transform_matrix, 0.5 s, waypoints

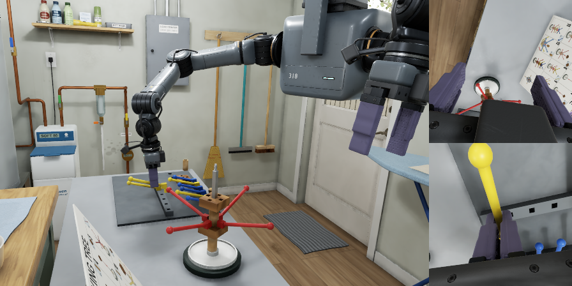R 481 -346 121, -7 4 -100, -42 -91 0, 8. L 521 412 433, 12 -10 -99, 98 -15 13, 94. Base. Camera 1037 610 550, -64 -73 -24, -76 65 4
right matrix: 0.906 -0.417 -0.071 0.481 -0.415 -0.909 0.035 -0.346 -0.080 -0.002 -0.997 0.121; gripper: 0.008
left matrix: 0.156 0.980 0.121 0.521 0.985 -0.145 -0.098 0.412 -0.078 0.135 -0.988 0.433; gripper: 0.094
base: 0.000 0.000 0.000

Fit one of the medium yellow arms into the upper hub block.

right matrix: 0.626 -0.779 -0.024 0.543 -0.779 -0.627 0.028 -0.196 -0.036 0.001 -0.999 0.233; gripper: 0.000
left matrix: 0.157 0.980 0.122 0.521 0.985 -0.145 -0.097 0.413 -0.077 0.135 -0.988 0.434
